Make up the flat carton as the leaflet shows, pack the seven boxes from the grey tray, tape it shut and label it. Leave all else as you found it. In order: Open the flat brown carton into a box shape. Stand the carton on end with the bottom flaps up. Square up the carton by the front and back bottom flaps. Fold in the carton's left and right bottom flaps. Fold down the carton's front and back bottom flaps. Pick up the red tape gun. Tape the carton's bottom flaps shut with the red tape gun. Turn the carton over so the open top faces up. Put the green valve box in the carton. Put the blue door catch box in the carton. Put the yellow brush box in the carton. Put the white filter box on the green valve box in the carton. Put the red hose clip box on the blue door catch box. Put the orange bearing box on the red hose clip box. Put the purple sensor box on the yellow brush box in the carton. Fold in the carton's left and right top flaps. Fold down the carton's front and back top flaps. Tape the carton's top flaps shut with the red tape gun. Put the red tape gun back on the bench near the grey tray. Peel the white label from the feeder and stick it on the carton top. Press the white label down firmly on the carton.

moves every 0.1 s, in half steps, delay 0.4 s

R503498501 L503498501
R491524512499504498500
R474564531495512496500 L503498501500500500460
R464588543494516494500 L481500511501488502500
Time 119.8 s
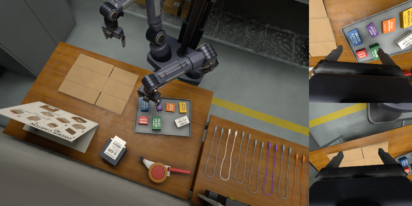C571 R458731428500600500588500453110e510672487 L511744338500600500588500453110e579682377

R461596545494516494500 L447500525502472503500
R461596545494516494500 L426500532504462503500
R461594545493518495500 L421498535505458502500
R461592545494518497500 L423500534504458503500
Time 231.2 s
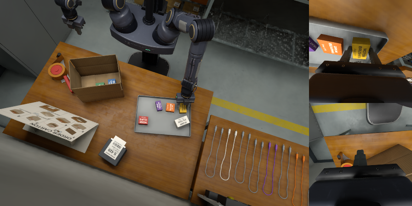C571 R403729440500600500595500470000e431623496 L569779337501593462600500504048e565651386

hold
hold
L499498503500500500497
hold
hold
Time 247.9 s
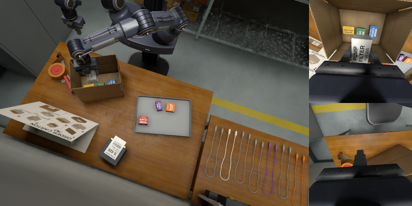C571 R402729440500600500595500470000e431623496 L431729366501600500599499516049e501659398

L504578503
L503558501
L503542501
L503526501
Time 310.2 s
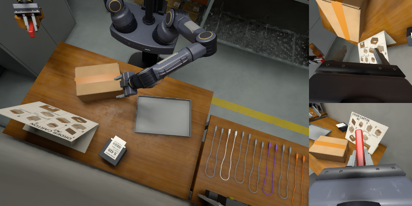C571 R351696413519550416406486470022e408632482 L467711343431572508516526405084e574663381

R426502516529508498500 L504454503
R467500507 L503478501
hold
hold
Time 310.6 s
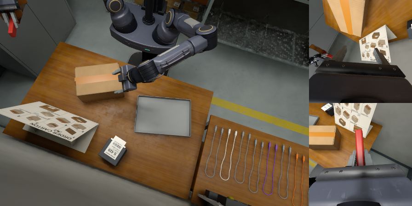C571 R330697417514570430403496477022e399640476 L467698343431572508516526405084e573658383

R505496502503500501500
R504496503504500500500
hold
hold
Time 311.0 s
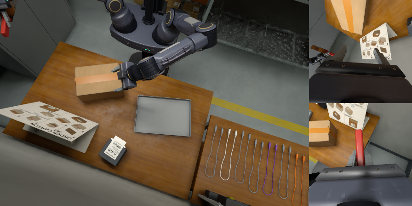C571 R322698419513576436402499479022e391648472 L468694343431572508515526405084e572656384

hold
R503496501503500501500
R505496502 L504498500
L506498499
R504494503 L505498502
hold
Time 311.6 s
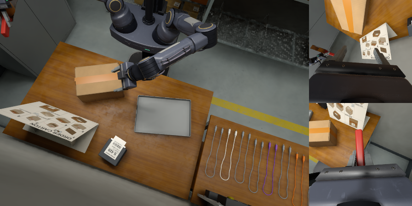C571 R322698419514576437402500479022e391648472 L467694343431572508515526405084e572656384

hold
hold
B501501503
B503502511
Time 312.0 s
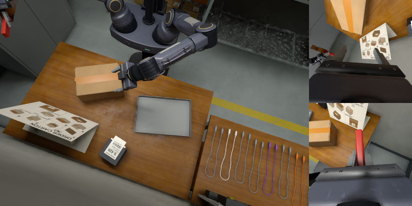C571 R323697418514576437402500479022e392648472 L468694343431572508515526405084e572656384

B505504520
B508506528
B510508536
B512510544
B513512550
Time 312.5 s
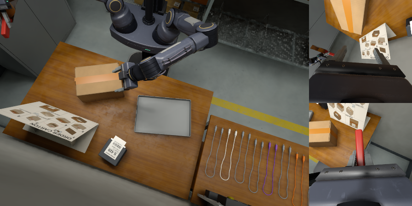C571 R324697416515576437403500478022e392648469 L470694342431572507517526405084e574656384

R503496505504500503500 B515513557
B516514562
B517515567
B519517572
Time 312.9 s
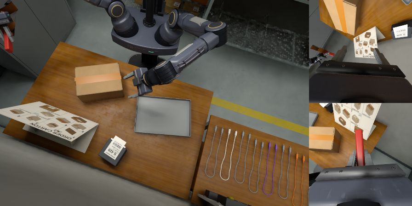C571 R334697391521576439405500467022e396648452 L487694334430572500527526407084e586656387

L504498503 B520518576
B520518578
B520519581
R501494506501500502500 B521519582
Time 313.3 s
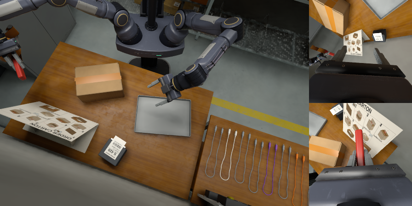C571 R358698352532577445413500450022e407648423 L519694324432572487544526414084e606656395

B522519583
B521519583
B520519580
B520518577
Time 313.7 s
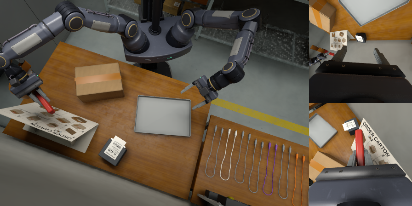C571 R398698310544577454428500431022e429648391 L561694321436572471563526427084e629656410

B519517572
B518516570
B517515565
B516514560
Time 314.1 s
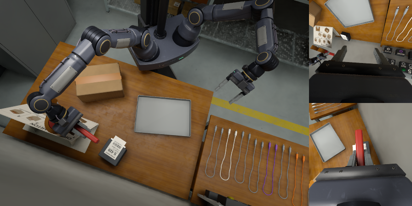C571 R450697277555577467447501415022e460648363 L605694328446572456579526445084e648656432

R499496503 B514512552
B512510546
B510508538
B508507531
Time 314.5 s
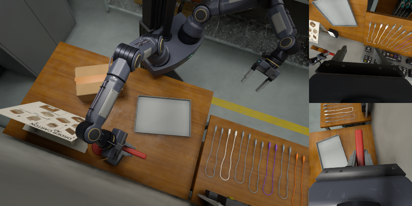C571 R499697260561577479466500406022e490648346 L640694343456572446589526462084e660656453

B506505522
B503503514
hold
hold
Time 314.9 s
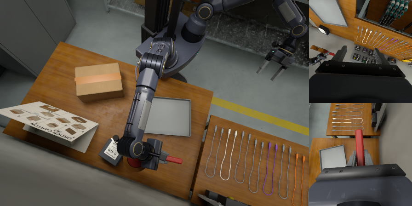C571 R536697254563577488481500402022e516648338 L663694358465572439594526477084e666656471

hold
hold
hold
hold
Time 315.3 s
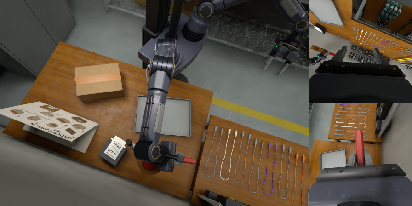C571 R544697254564577490485500401022e520648337 L667694362467572438594526480084e667656474

hold
R511546491
R523596480
R531618473
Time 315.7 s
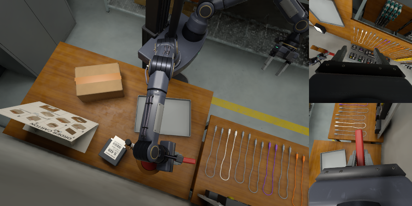C571 R544697254564577490484500401022e520648337 L667694362467572438594526480084e667656474

R526612474
R526612476
R525616475
R526614474
